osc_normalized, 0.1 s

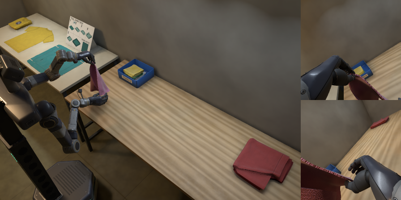R 554 -89 974, 88 37 -30, 39 -92 0, 31, tips 15 24 125, 21 70 126, 4 69 125, -13 70 121, -27 72 109. L 589 -2 1208, 40 -16 -90, -91 6 -41, 0, tips 15 -42 125, 20 -54 127, 3 -53 127, -12 -47 122, -28 -49 109. Base. Camera -231 -1402 2305, 50 51 -69, 67 -74 -6

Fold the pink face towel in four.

[0.000, 0.000, 0.000, 0.000, 0.000, 0.000, 0.36, 0.000, 0.000, 0.000, 0.000, 0.000, 0.000, 0.000, 0.000, 0.000, 0.000, 0.000, 0.000, 0.000, 0.000, 0.000, 0.000, 0.000, 0.000, 0.000, 0.000, 0.000, 1.00, 0.000, 0.000, 0.000, 0.000, 0.000, 0.000, 0.000, 0.000, 0.000, 0.000, 0.000, 0.000, 0.000, 0.000, 0.000, 0.000, 0.000, 0.000]
